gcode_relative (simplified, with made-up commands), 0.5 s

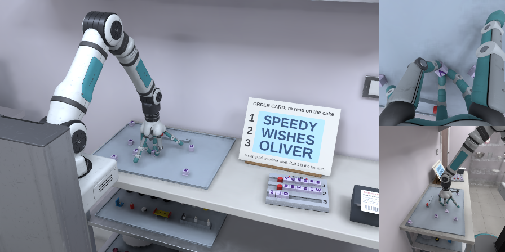R 563 -26 22, 0 0 -100, 53 85 0, 22, tips 0 -18 147, 109 -36 133, 11 15 147, -11 16 147, -113 -37 129. Base. Camera -716 -707 860, 83 34 -45, 37 -93 -2

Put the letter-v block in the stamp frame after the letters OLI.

G91 G1 X0.0 Y0.0 Z0.0 A0.0 B0.0 C0.0 S3.7
M100 (thumb) 0.0 16.3 -8.2
M100 (index) -9.8 3.4 9.0
M100 (middle) -7.4 -9.5 -6.2
M100 (ring) 5.0 -7.4 -6.0
M100 (little) 9.1 2.2 7.3
